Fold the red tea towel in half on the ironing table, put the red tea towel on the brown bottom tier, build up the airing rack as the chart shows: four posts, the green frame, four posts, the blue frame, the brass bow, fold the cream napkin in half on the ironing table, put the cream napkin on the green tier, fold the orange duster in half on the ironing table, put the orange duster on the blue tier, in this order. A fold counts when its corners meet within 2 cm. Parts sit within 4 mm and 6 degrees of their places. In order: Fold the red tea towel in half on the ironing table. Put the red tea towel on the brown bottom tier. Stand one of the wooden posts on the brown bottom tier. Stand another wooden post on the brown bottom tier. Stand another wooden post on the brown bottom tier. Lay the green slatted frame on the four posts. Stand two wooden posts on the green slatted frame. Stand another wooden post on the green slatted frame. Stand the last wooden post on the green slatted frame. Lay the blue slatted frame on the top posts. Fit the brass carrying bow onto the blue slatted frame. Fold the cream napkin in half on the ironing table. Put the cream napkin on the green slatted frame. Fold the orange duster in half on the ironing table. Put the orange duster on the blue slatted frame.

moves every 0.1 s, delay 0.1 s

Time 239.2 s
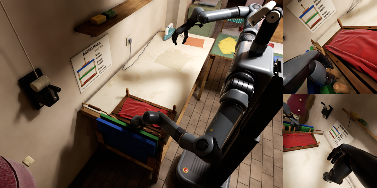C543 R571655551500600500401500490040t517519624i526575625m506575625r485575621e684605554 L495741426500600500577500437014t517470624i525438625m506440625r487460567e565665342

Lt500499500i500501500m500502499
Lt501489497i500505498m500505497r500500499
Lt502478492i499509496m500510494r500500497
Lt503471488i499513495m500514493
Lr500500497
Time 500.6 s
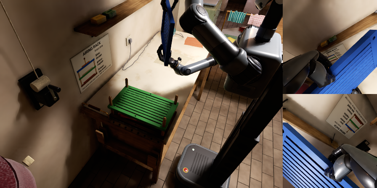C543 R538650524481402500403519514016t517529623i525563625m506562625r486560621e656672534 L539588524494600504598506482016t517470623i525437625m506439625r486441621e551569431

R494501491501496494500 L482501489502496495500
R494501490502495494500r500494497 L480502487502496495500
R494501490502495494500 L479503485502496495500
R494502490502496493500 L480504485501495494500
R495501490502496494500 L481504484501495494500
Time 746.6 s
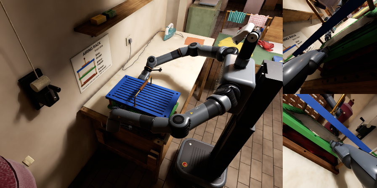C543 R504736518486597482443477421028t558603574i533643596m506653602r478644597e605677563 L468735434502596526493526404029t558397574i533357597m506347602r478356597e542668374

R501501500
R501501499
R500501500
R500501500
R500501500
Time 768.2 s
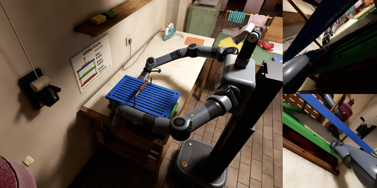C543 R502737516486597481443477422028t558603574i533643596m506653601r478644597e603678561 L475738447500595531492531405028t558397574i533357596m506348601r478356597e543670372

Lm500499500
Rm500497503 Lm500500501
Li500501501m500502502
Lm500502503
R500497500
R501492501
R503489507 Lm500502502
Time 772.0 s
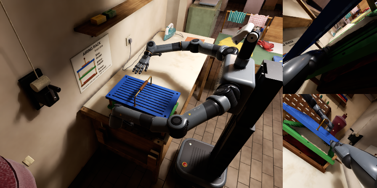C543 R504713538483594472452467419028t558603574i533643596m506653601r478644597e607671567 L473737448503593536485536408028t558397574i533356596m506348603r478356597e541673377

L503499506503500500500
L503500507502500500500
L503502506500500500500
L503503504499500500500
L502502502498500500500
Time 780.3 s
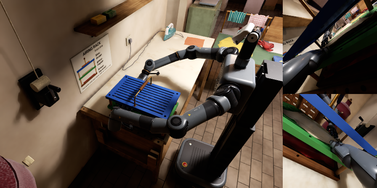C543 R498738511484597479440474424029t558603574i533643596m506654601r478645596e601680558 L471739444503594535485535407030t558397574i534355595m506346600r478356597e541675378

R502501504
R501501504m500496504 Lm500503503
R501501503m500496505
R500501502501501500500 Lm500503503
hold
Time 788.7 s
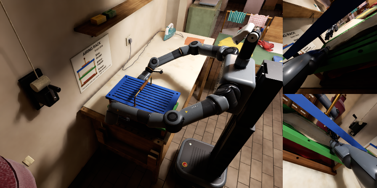C543 R501733513482597482431474433028t558603574i533643596m506653602r478645596e607675565 L465737451506596528496529404030t558397574i534355595m506346600r478356597e538676386

R489505488 Lm500503503
R492505492 Lr500499499
R494503495
R497501497
Lm500503504
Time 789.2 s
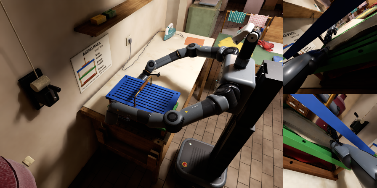C543 R496736508482597482430474433028t558603574i533643596m506653602r478645596e601677560 L465737451506596528496529404030t558397574i534355595m506346600r478355597e538676386

R500500500
Lm500504504
Lm500504504
R500501500 Lm500504504
R499503500501500501500
R499504501502500502500
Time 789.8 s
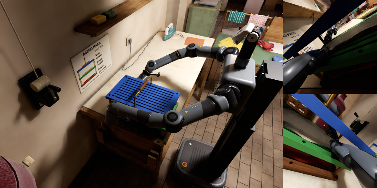C543 R496736508482597482430474433028t558603574i533643596m506653602r478645596e601677559 L465737451506596528496529404030t558397574i534355595m506347601r478355596e538676386

R500504501
R500504500
hold
R500502500 Lm500504504
hold
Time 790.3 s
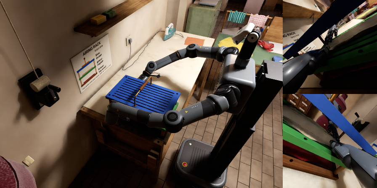C543 R496737508480597484431474433029t558603574i533643596m506654601r478645596e601678559 L465737451506596528496529404030t558397574i534355595m506347601r478355596e538676386

hold
Lm500504505
Rm500498502
R500500500500500499500
R500499500499500497500
R501499500499500496500m500498502
R501499500m500498503
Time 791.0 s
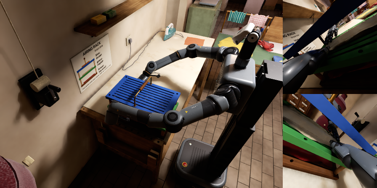C543 R496737508482597482430475433029t558603574i533643596m506653600r478645596e601677559 L465737451506596529496529404030t558397574i534355595m506347601r478355596e538676386

R501500501
R502501502
R502501503
R502501504m500497503
R502501504 Lm500504504
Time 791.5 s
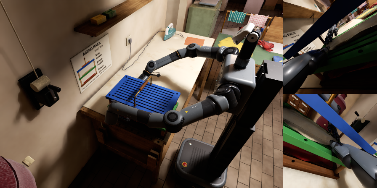C543 R497737509483597482430475433029t558603574i533643596m506654601r478645596e601677560 L465737451506596529496529404030t558397574i534355595m506347601r478355596e538676386

R502501504
R502500503m500497503
R502500503
R501501503m500497503
hold
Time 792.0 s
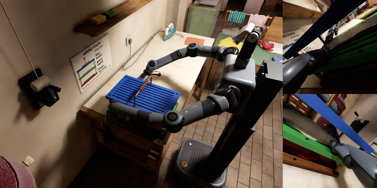C543 R499737511483597482430475433028t558603574i533643596m506653601r478645596e603677561 L465737451506596529496529404030t558397574i534355595m506347601r478355596e538676386

hold
hold
R500499500
R500496500
R504490506500499500500
R510487512500498501500m500499501
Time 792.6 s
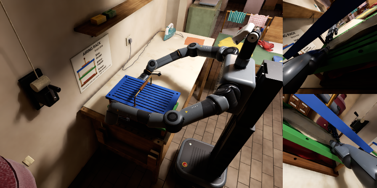C543 R499736511483597482430475433028t558603574i533643596m506651603r478645596e603676561 L465737451506596529496529404030t558397574i534355595m506347601r478355596e538676386

R513490516m500502498 Lm500504505
R514496517500499501500
R513498517500498500500m500502498
R513499518
R512498518500499500500
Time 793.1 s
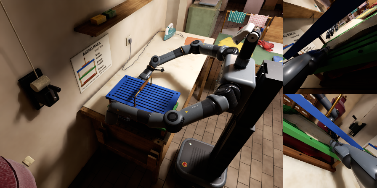C543 R506732520482597482433474431028t558603574i533643596m506652602r478645596e612674569 L465737451506596529496529404030t558397574i534355595m506347601r478355596e538676386

R512497518500498500500
R510494518499497500500
R506490518499496500500
R503487517500495500500
R500485516500495500500
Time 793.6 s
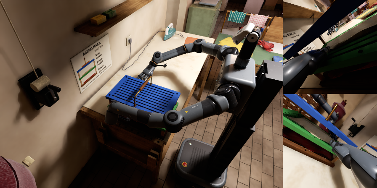C543 R512729529482596480436473428028t558603574i533643596m506653602r478645596e617674572 L465737451506596529496529404030t558397574i534355595m506347602r478355596e538676386

R496484513499495500500 Lm500504504
R493482511499495501500
R491482508498494501500
R489483507498493501500
R488484505498493501500
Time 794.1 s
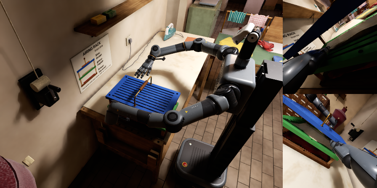C543 R509719536483596476445471422028t558603574i533643596m506653602r478645596e612671570 L465737451506596529496529404030t558397574i534355595m506347602r478355596e538676386

R489487504498495501500
R492491503499497501500
R494494502499498501500
R497497501
hold
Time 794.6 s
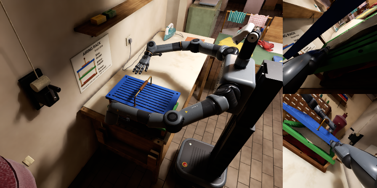C543 R505713538483595472452467419028t558603574i533643596m506653602r478645596e607671566 L465737451506596529496529404030t558397574i534355595m506347601r478355596e538676386

hold
hold
R501500499 L500499500502500500500
R503500499500499500500 L500497499506500500500
R504499498 L499496492509500500500
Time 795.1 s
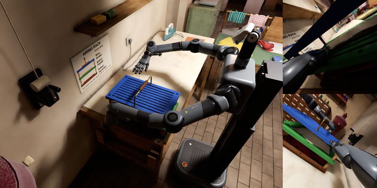C543 R505713537483594472452467418028t558603574i533643596m506653602r478645596e607671567 L465736451506594533496533406028t558397574i534355595m506350605r478355596e538677385

R506499497500499500500 L499497484510501501500m500498498e502503498
R507499497 L498497480m500497497
R507499498 L498497480501500501500m500497497
R506499498500499500500 L499498480500500502500m500498498
R506500498 L500499479
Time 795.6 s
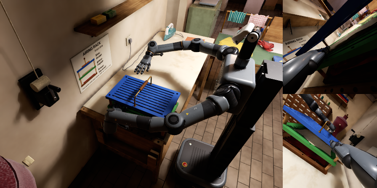C543 R508712536484595472453467418028t558603574i533643596m506653602r478645596e610670569 L464735442505591541494541409029t558397574i534355595m506348602r478355596e539677384

R506499497500499500500 L499498479499500501500
R506499497 L498498479
R507499497500499500500 L499498479499500501500
R507499498 L499498479
R506499498500499500500 L498496479498500500500
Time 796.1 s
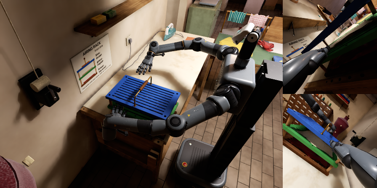C543 R511712534484595472455467417028t558603574i533643596m506653602r478645596e613670570 L463734431503591540493540409030t558397574i534355595m506347601r478355596e540677380

R506499497 L498495480497500500500
R506499498500499499500 L498493481497500500500
R506499498 L498491482497500500500
R506499497500499500500 L498487485497500500500
R507499497 L498483490497501500500e499487498
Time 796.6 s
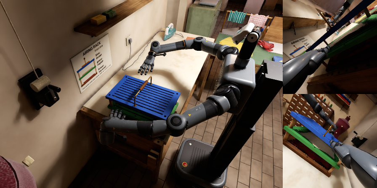C543 R515712533485595472456468416028t558603574i533643596m506653602r478645596e615669572 L462731420503593536493536407030t558397574i534355595m506347601r478355596e540674379

R507499498 L499480494498502500500
R506499499500499500500 L499479496498502500500
R506499498 L499479497498501500500
R506499497 L499479497
R506499497499499500500 L500481498499501500500
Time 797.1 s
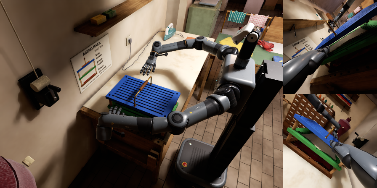C543 R518711532485595472457468416028t558603574i533643596m506653602r478645596e619669574 L461718416503595532491532406030t558397574i534355595m506347601r478355596e540667377

R505499498 L500483499
R504500499 L500487500499500500500
R503500499 L500492500499500500500
L500496500
hold
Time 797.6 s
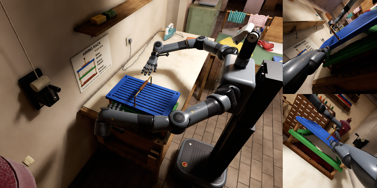C543 R520711531485594471458467415028t558603574i533643596m506653602r478645596e620669575 L461712416503595530490531405030t558397574i534355595m506347601r478355596e540665376

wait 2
Lt503501501i500502502m500501500
Lt518519512i499510511m500506506r500502502
Lt521547530i498518518m500518515r501509509
Lt500576544i496532524m500532519r502520516
Lt457591539i497526517m500531515r503529519
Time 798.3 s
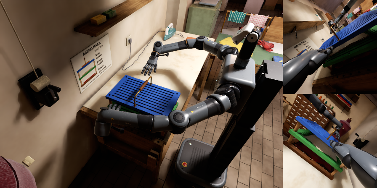C543 R520711531485594471458467415028t558603574i533643596m506653602r478645596e620669575 L461712416503595530490531405038t574413585i532364604m506354608r478358600e540665377

Lt441574522i498518510m500528509r503528515
Lt454544505i499508504
Lt481520497r501509504
Lt491508497
Rt503499501i500498502 Lm500501500
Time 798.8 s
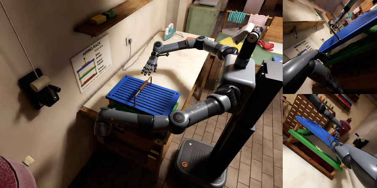C543 R520711531485594471458467415028t558603574i533643596m506653602r478645596e620669575 L461712416503595530490531405096t522511623i529394623m506392625r482392621e540665377

Rt519481512i499490511m500494506r500498503
Rt521453530i498481518m500483514r501489511
Rt500424544i497473521m500468519r502482515
Rt457409540i497474517m500467515r503475518
Rt441426521m500472509r502479512
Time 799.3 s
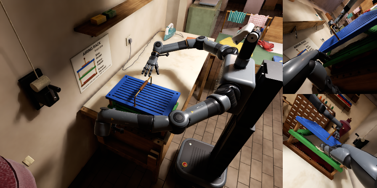C543 R520711531485594471458467415051t579563601i531626613m506636615r479635606e620669575 L461712416503595530490531405096t517513622i529394623m506393625r482393621e540665377

R500500500t454455505i499490505m500484504r502485508
Rt480479497r501488505
Rt491492498r501492503
R501500500t495505500i500497501m500497500r501493501 L501500500t499491502i499507502m500502500r500502500
R505501500500502500500t496512501i499492501m500492500r501490500 L506499495501500500500t499485502i499512502m500508500r501508500
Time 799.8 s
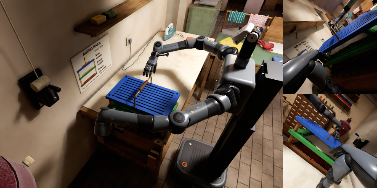C543 R520711531485594471458467415096t521488622i529607623m506607625r482609621e620669575 L461712416503595530490531405096t517513622i529394623m506393625r482393621e540665377

R510503500500504500500t498513501i499487501m500488500r501488500 L513499488502499500500t500482502i499515501m500512500r501512500
R516504499499507501500t499510501i499486501m500488500r501488500 L521498481503498500500t500486501i499511500m500512500r501511500e520493468
R520504498499509502500i499487500m500488500r501488500 L528497477503498500500t500495500i499509499m500512500r501511500
R522505498499510502500t500502499i499495500m500489500r501489500 L531497477504498500500t500496500i500504500m500511500r501511500
R522505498498510501500t500502498i500496500m500495500r500495500 L532497479504498500500i500504500m500505500r500504500
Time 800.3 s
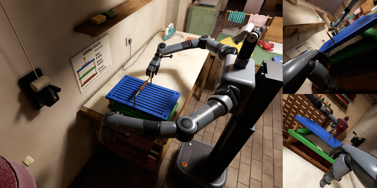C543 R526713530481594472450466420071t517503626i527590625m506592624r483592621e630669578 L469712409502594534492534406068t517494624i527411625m506407625r483407621e548662363

R521506498498510501500t500499500i500498500m500499500r500497500 L532497479504498499500t500499500i500501500m500499500r500504500e531491472
R521506498498510501500t500508501i499492500m500497500 L531497480504498499500t500495500i500503500m500499500e529492476
R521506498498509501500t500503500i500498500m500498500 L531498481504499499500t500500499i500501500m500502500r500501500e528488481
R520504497499509501500t500501499r500499500 L530498482504499500500t500498500i500502500m500502500r500501500e525484485
R517504497499508500500t500499499 L527499486503499500500t500502500i500499500m500503500e524490487
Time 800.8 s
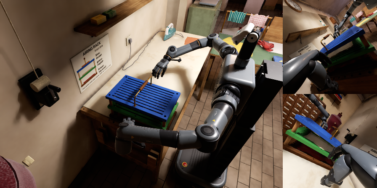C543 R538716529474593473437462432059t517507625i527582625m506585625r484586621e646667581 L486710397501592540496540409060t517490624i527416625m506412625r484414621e565655348

R514504498499507500500t500502500i500499500m500499500 L522499489503499499500e522498489
R511504499499506501500t501512500i500493500m500496500 L519499490503499499500t500501500i500499500e521504489
R511503498499506501500t500502500i500501500m500501500 L520500489502499499500e522504489
R514503497499506501500m500501500 L523500489502498499500e526504488
R516503497499507501500 L526498490503498500500e531512486
